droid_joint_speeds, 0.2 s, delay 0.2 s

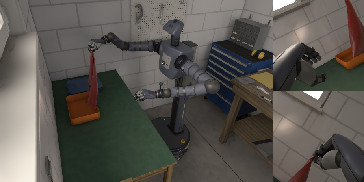R joints 81 37 -48 90 43 -51 35, 723 -149 699, 66 29 -70, 69 16 71, 0, tips 14 41 124, 22 52 126, 4 44 124, -13 47 122, -27 49 109. L joints -47 98 20 133 -39 -29 133, 498 239 438, 58 -39 -72, -73 16 -67, 39, tips 15 -20 124, 21 -73 125, 4 -74 125, -12 -74 122, -27 -76 109. Torso joints 745. Base. Camera 1007 1296 1333, -35 -74 -58, -91 42 1

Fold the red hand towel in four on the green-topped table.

[0.00, 0.00, 0.00, 0.00, 0.00, 0.00, 0.00, 1.00, 0.000, 0.000, 0.000, 0.000, 0.000, 0.000, 0.000, 0.000, 0.000, 0.000, 0.000, 0.000, 0.000, 0.000, 0.000, 0.00, 0.00, 0.00, 0.00, 0.00, 0.00, 0.00, 0.60, 0.000, 0.000, 0.000, 0.000, 0.000, 0.000, 0.000, 0.000, 0.000, 0.000, 0.000, 0.000, 0.000, 0.000, 0.000, 0.000, 0.000, 0.000, 0.00]
